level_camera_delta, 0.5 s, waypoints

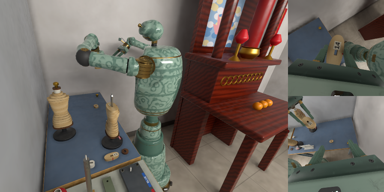R -243 253 1389, -63 65 -43, -56 0 83, 76. L -329 287 1165, 14 89 43, 96 -1 -29, 50. Base. Camera 1485, 3 42 91, 100 -8 0

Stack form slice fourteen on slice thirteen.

R500500499500500500500 L500500499500500500496 B468522635
